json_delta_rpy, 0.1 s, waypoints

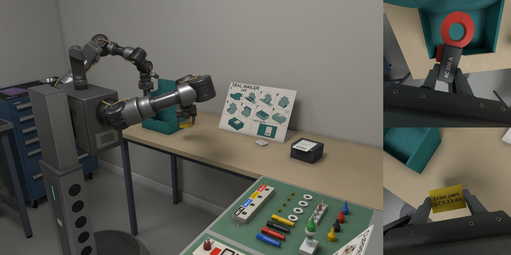R 528 -211 964, 29 34 -89, 76 -65 0, 71. L 520 103 1042, 0 0 -100, -26 -97 0, 36. Base. Camera -687 -1416 1607, 67 64 -37, 68 -73 -3

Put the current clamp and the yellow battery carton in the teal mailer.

{"right": {"position": {"x": -0.5, "y": -1.8, "z": -0.1}, "rotation": {"roll": -0.1, "pitch": 0.0, "yaw": 0.7}, "grip": 0.56}, "left": {"position": {"x": -0.1, "y": -2.8, "z": 0.0}, "rotation": {"roll": 0.1, "pitch": 0.1, "yaw": 0.7}, "grip": 0.00}, "base": {"forward": -0.2, "left": 0.0, "turn_left": 4.5}}
